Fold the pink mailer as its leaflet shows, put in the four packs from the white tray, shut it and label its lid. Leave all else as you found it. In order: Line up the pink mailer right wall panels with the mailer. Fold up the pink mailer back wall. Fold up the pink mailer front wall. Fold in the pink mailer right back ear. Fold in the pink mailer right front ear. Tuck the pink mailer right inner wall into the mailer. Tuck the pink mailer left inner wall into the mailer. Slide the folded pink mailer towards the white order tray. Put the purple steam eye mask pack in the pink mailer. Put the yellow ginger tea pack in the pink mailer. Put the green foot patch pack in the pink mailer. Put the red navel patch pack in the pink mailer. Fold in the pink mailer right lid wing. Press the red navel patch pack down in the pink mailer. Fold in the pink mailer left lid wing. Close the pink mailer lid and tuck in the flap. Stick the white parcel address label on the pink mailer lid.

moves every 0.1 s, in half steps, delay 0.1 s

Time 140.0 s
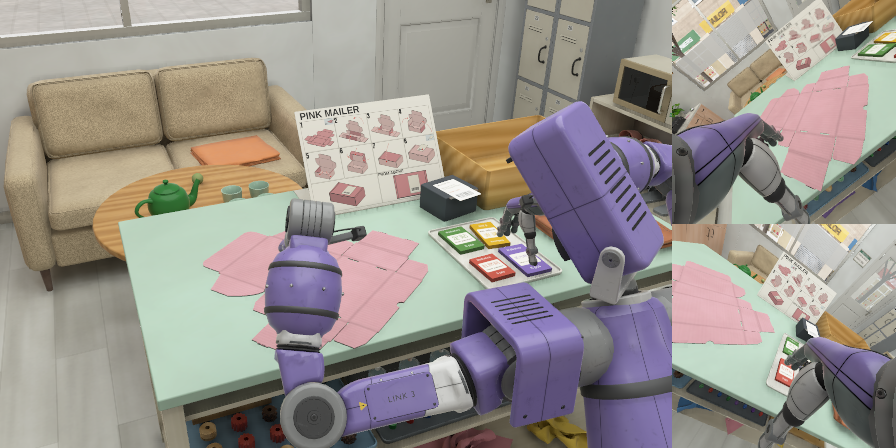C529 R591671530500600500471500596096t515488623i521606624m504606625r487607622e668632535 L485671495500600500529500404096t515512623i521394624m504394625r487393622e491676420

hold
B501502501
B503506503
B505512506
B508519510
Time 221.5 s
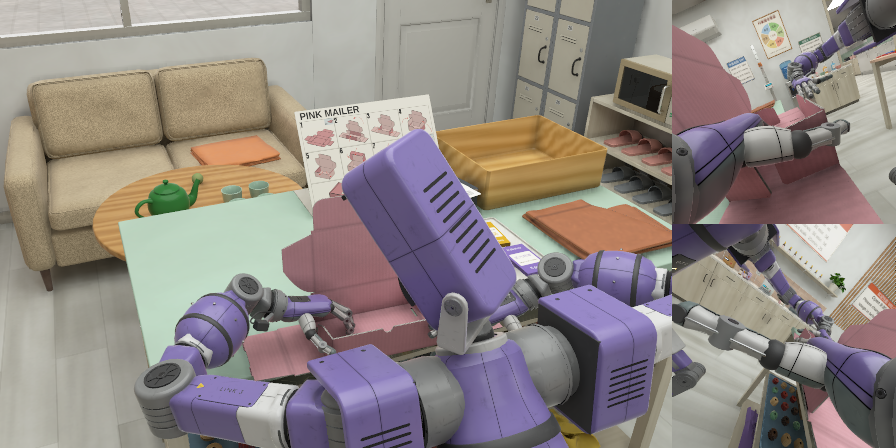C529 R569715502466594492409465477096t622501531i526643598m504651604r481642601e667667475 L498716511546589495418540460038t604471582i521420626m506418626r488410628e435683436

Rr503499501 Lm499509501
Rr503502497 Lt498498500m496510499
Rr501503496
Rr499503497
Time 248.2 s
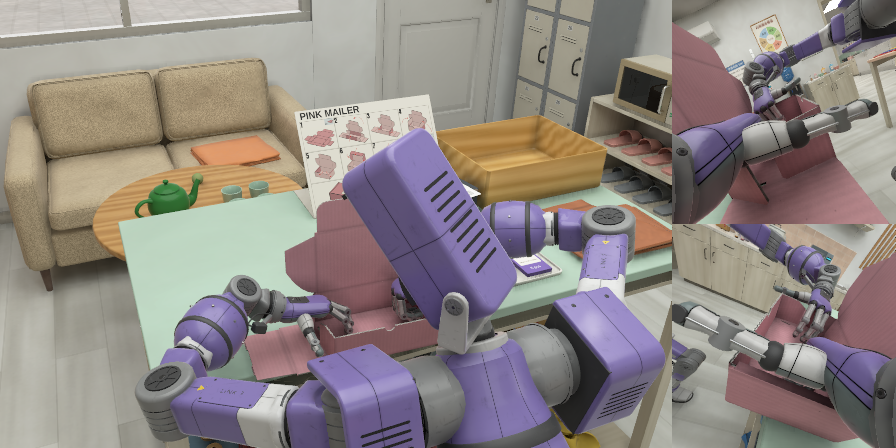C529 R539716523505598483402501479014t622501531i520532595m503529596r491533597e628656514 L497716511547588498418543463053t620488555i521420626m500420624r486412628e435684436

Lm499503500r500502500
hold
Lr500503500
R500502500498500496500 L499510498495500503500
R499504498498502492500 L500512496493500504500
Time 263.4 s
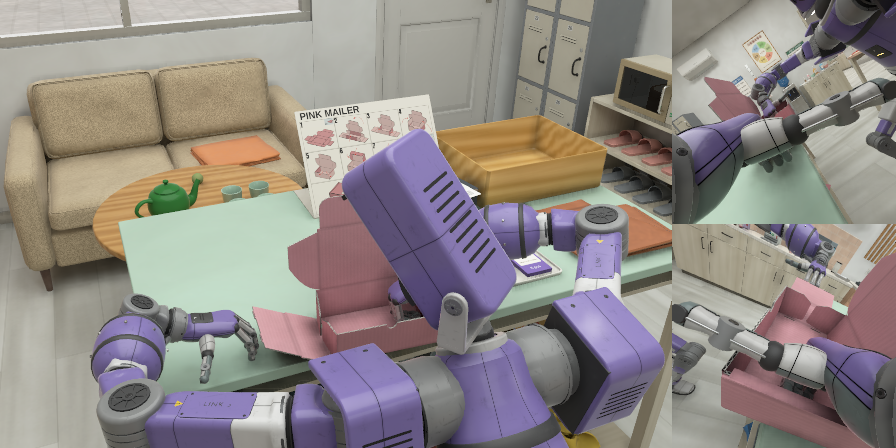C529 R538719524509599486402506480013t622501531i520532595m503528594r494533595e625656515 L455712495544589512415546473046t622499532i522441625m504436630r487441621e429675417

L568496533i499513494m501513494r502512494e504498521
L567488527i499510494m501513493r502511493
L567484522i499506495m500512492r501511492
L567484522i499504496m500512491r501507494
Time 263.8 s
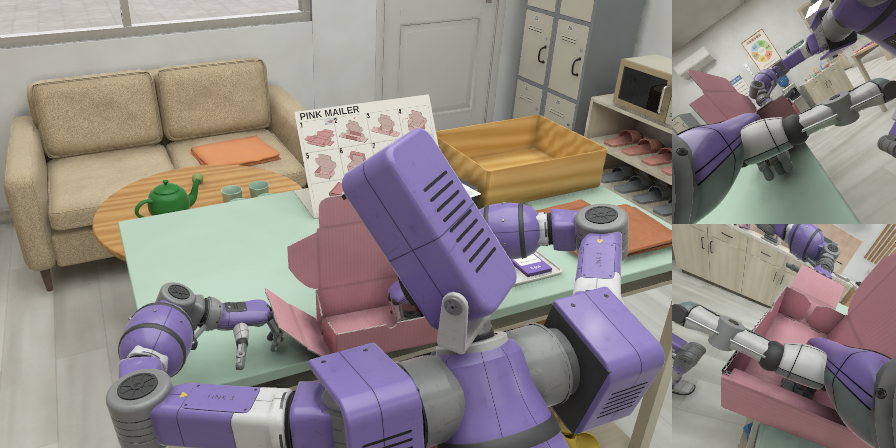C529 R538719524509599486402506480013t622501531i520532595m503527594r494533595e625656515 L470712503544589512415546473029t622499532i520457617m505453622r489456613e430675422

L564482521i500504496m500510492r500505495
L563478522i500503496r500502496e505490522
L557466520i500502497r500502496e505482522
L549454518i500502497r500501496
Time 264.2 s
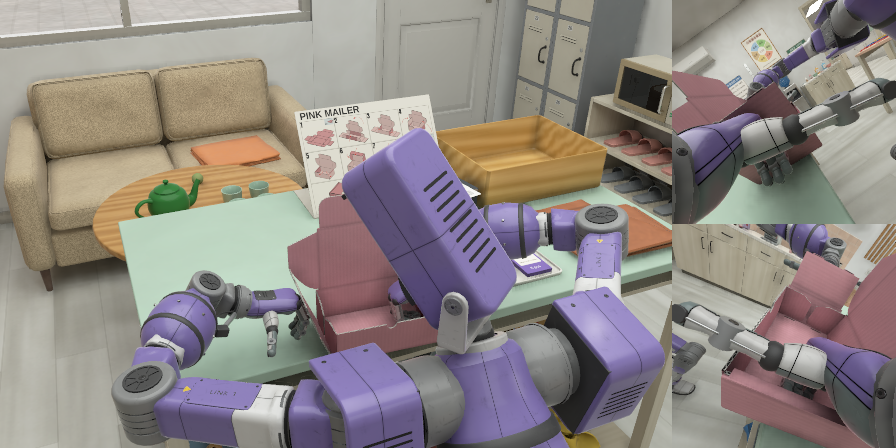C529 R538719524509599486402506480013t622501531i520532595m503527593r494533595e625656515 L483708507544589512415546473019t622499532i520463612m505467611r490464606e431674427

L547450517i500502496r501501496
L547458517r500501496
L555476517i500502497r500501496
L564496520i499502496r500501497
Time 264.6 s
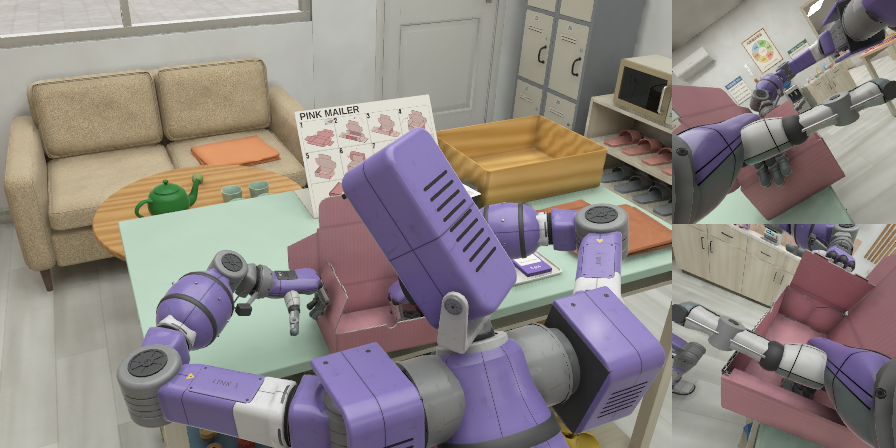C529 R538719524509599486402506480013t622501531i520532595m503527593r494533595e625656515 L493698511544589512415546473017t622499532i520465607m506469610r490466600e432671431

L566520520i499500497e514502536
L562540520i499500497r500500499e514510533
L543560514i500500497e513520525
L527572509i500501496
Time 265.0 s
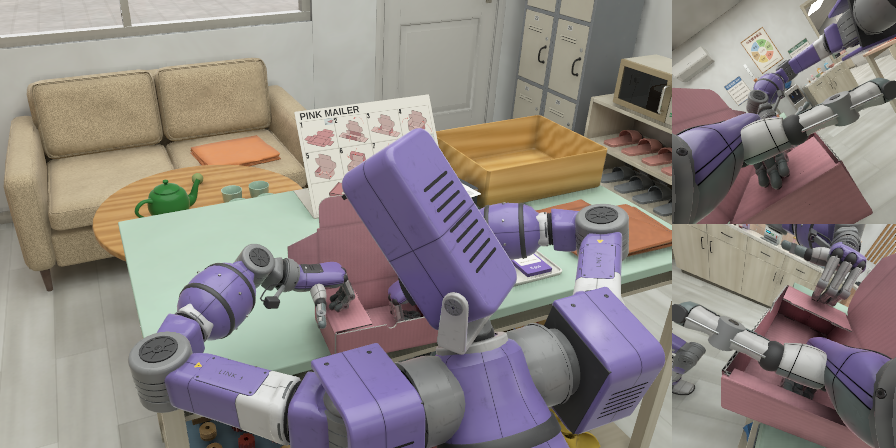C529 R539719524509599486402506481013t622501531i520532595m503528594r494533595e625656515 L506699514544589513415546473013t622499532i519467602m506474602r490467597e434671438

L507572501i500501496
L495564498i500501496
L488546499i500501497
L491532500i501501496
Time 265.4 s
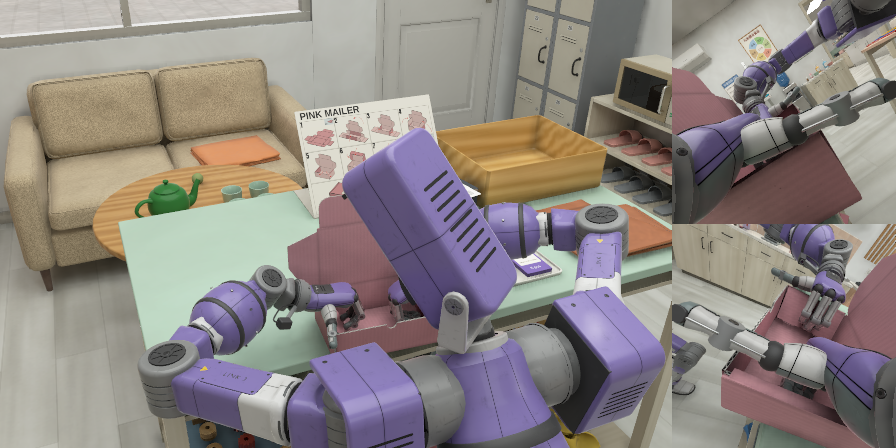C529 R538719524509599486402506480013t622501531i520532595m503528594r494533595e625656515 L509712515544589512415546474016t622499531i519468598m505467611r490466597e436677440

L494526501t499503504i501502495
Lt499504505i501502495
Lt499504505i501503496
Lt499503505i500503497
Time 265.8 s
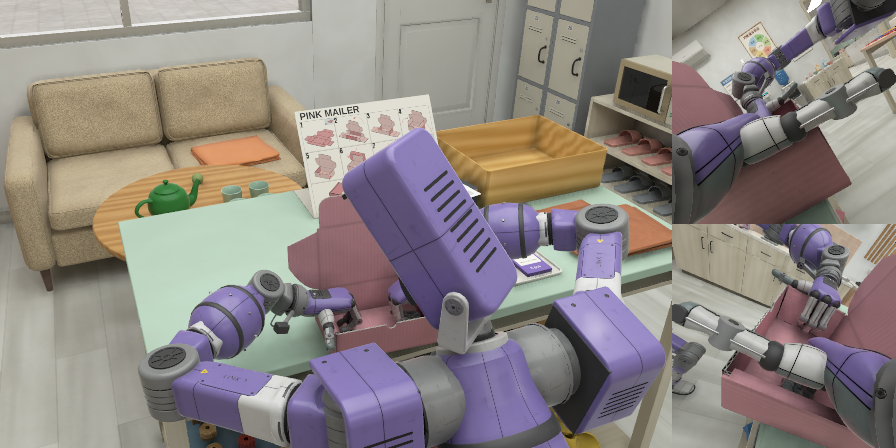C529 R539719524509599486402506480013t622501531i520532595m503528594r494533595e625656515 L508714515543589510415545473014t622497526i520468594m505467611r490466597e436677440

Lt499503506i498503500
L498518501
L496520502
L491520500
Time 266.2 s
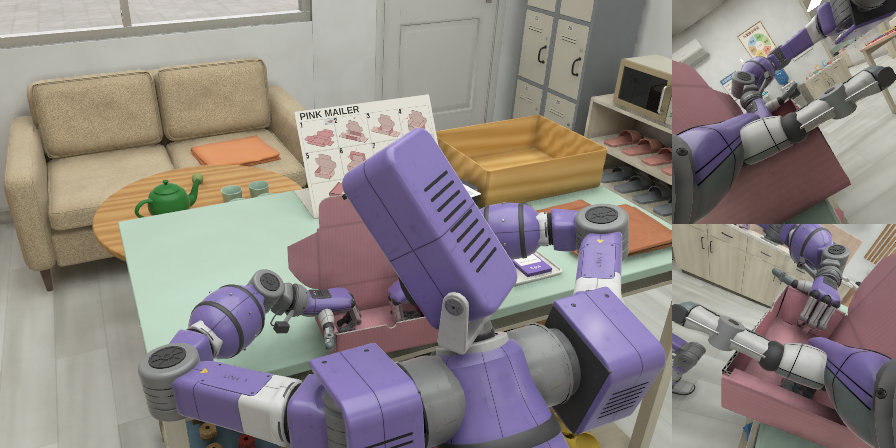C529 R539719524509599486402506480013t622501531i520532595m503528594r494533595e625656515 L508714514543590510415544473013t622497525i519470594m505467611r490466597e436677440

L486522498t500501504i501498501
L480520496t501497498
L477516494t501496498i501500500
L474512493t501497498i501504497e493498486
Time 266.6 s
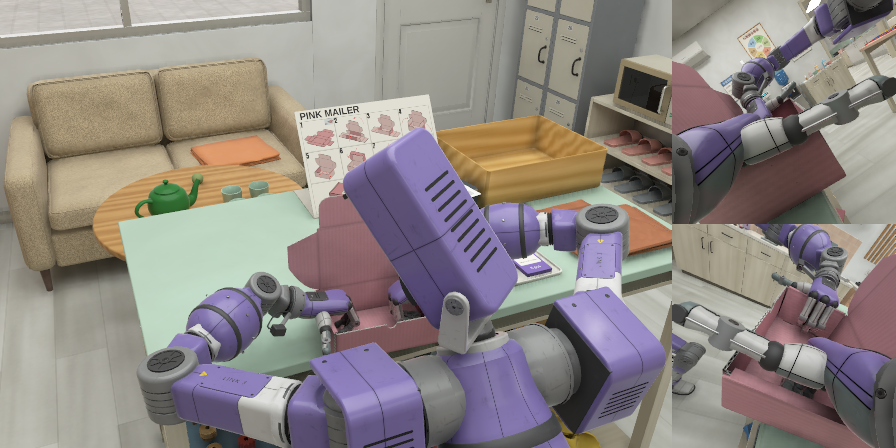C529 R539719524509599486402506480013t622501531i520532595m503528594r494533595e625656515 L506715514544589511415545474017t622498529i520466597m505466611r490466598e435678438

L472506494t500502503i501507495r501504497e492496484
L470502495t499504503i500507493r502507494
L473502496t499505502i499507492r503507492
Rr497504506 Li498507491
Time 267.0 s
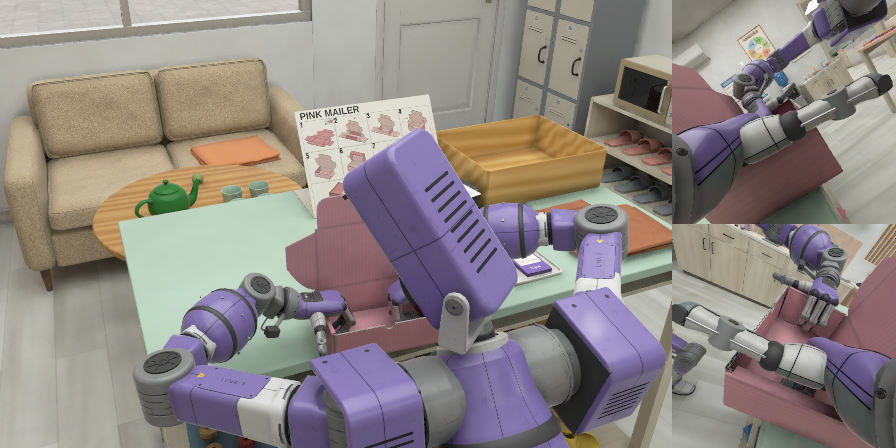C529 R538718523509599486402506479014t622501531i520532595m503528595r493535597e625656515 L503714513544589512415545474016t623495532i521463601m505465613r490463601e434677436

Rr498503505 Li498507491m500502498r502507491
Rr498501504 Li497506490m500502498r500507491
Rr498501504 L499502503500500500500i497506491r500507490
Rr498500504 L499500503i498506490r499507490
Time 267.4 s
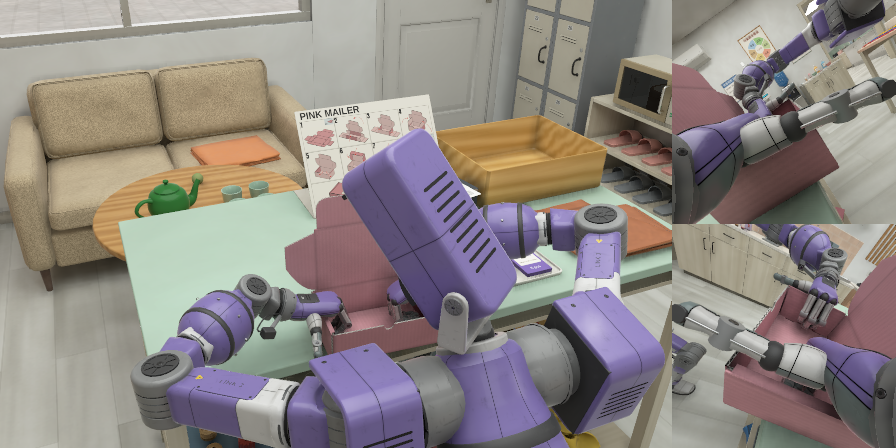C529 R538718523509599486402506479013t622501531i520532595m503528595r492534596e625656515 L502714512544589512415546474016t622498532i519466598m505468611r491466598e434678436

Li500506492r498505493
Rr499503505 Li501506494r499502497
Rr499505507 Li502506496m501501499r500500501
Rr499508509 Li502506497r501497504
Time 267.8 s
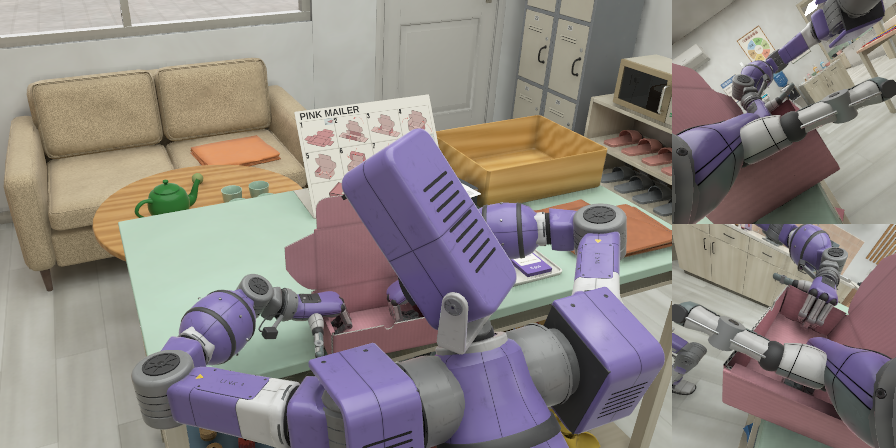C529 R538719524510598485402506479013t622501531i520532595m503527594r490531594e624656515 L503715513544589512415546475014t622498532i519469594m505469610r489469593e434678436

L486496498i502505498r501495506
Rr501509509 L477492498503498496500i501504497r500494506
Rr501509509 L477494498i500503494r500499501
R507528496 L484498499502498499500i498504493m500501499r500501498
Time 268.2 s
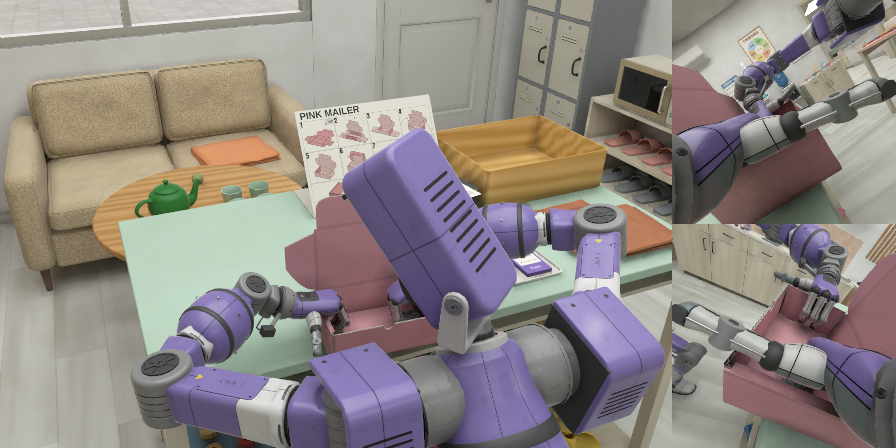C529 R538719524510598485402506479013t622501531i520532595m503527594r490532595e625656515 L502713513545589512415546475014t622498532i521468600m506470609r490465599e434678435

Li498506491r500503497
Rr498508509 Li497507490r500504496
Lr501505494
L487500502r501506493
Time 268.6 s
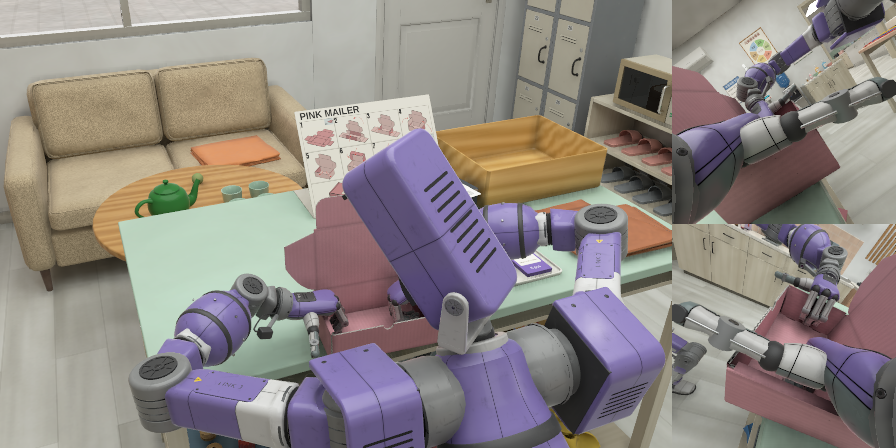C529 R538719523509599486402506480013t622501531i520532595m503527594r491532595e625656515 L501713512545588513415547475015t622498532i519466600m506469610r490465598e433678434

L485502501i499507490r502506493
L482506500i501507490m500501499
L479512497r501504494
L480520496i502506490r500503495
